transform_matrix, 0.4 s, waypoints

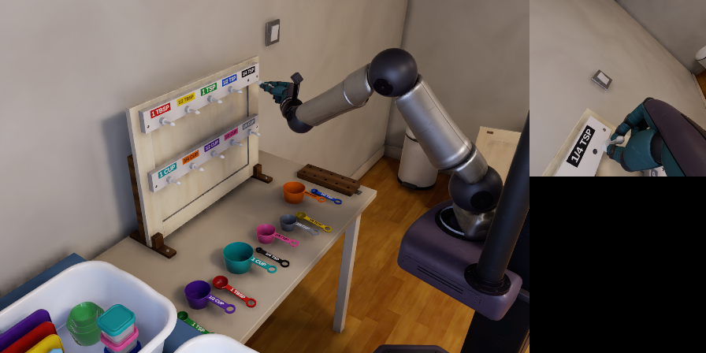R 737 21 393, 99 14 0, 14 -99 0, 0, tips 15 39 125, 16 57 126, 6 44 67, -10 41 60, -22 40 55. Base. Camera -231 987 904, 60 -60 -52, -70 -71 1
matrix: -0.001 0.144 0.990 0.737 0.000 -0.990 0.144 0.021 1.000 0.000 0.001 0.393; gripper: 0.000; thumb: 0.015 0.039 0.125; index: 0.016 0.057 0.126; middle: 0.006 0.044 0.067; ring: -0.010 0.041 0.060; little: -0.022 0.040 0.055
base: 0.000 0.000 0.000

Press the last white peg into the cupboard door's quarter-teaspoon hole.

matrix: 0.000 0.145 0.989 0.768 0.000 -0.989 0.145 0.028 1.000 0.000 0.000 0.393; thumb: 0.016 0.043 0.123; index: 0.016 0.052 0.124; little: -0.021 0.040 0.054
